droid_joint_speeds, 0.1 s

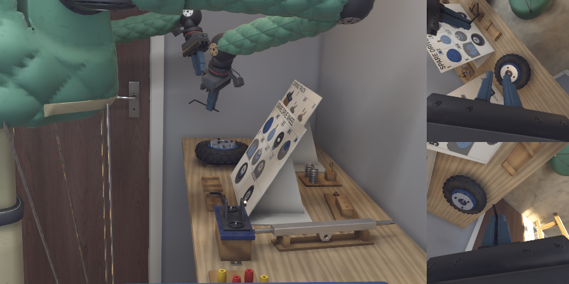R joints 89 22 -109 114 74 -51 -19, 611 150 246, 6 38 -92, -89 -41 -22, 3. L joints 39 59 -35 109 96 -90 40, 693 342 332, -7 -49 -87, -5 87 -49, 20. Torso joints 918. Base. Camera -413 -1347 591, 55 80 -25, 83 -56 3

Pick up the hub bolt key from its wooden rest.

[0.28, 0.02, 0.09, 0.08, 0.11, 0.42, -1.05, 1.00, -0.07, 0.10, 0.26, 0.39, 0.50, 0.10, 0.01, 0.82, -0.080, 0.000, 0.000, 0.00]
